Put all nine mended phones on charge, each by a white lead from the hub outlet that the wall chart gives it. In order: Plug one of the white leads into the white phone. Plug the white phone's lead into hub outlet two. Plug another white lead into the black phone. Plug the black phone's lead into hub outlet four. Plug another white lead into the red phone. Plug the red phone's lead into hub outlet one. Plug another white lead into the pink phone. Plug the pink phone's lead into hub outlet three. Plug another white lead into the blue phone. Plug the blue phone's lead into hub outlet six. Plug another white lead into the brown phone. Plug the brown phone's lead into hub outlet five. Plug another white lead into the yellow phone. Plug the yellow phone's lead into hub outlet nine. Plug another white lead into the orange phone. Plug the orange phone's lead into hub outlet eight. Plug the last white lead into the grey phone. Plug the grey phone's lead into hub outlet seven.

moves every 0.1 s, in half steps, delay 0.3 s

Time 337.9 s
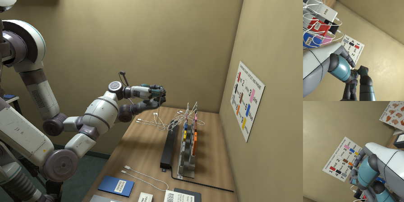C526 R517586470589500545545500411002t525542634i527573636m509557578e413632377 L515594472548419465413464466004t522459653i523423655m508446593e356653478

Lt498500500i500503499
Lt499494499i501507498m500500498
Lt499489497i502510496m500501496
Li502511496
Lm500500496
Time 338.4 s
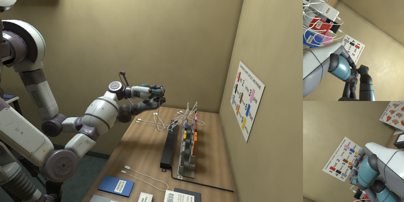C526 R517586470589500545545500411003t525542634i527573636m509557578e413632377 L515594471548419467414462467000t523455653i524430655m508446593e356653476

Lm501500496
Lt499491497m501500496
Lm500500496
hold
Lm500500496
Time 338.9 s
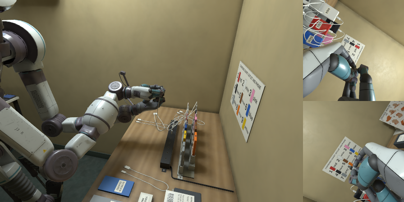C526 R517586470589500545545500411002t525542634i527573636m509557578e413632377 L515594471548419467414462467000t523453653i525430655m509446586e356653476

hold
Lm500499497
hold
hold
Lm500499498
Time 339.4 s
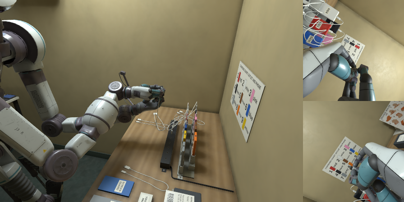C526 R517586470589500545545500411002t525542634i527573636m509557578e413632377 L515594471548419467414462467000t523453653i525430655m509446581e356653476

Rt500507497
Rt500504498i501496498 Lt499488496i502514495
Rt501500500i500500501m500500501 Li502515495
Rt500499500i500501500m500500501
Rm500499500
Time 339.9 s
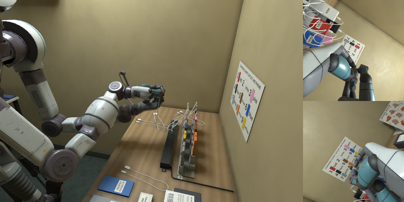C526 R517586470589500545545500411002t525542634i527573636m509557578e413632377 L515594471548419467414462467000t523453653i525430655m509444578e356653476

Rt500498500i500501499m500500499
Rt500498500i500502500
Rt499495500i499505500
Rm500499500
Rt500498500
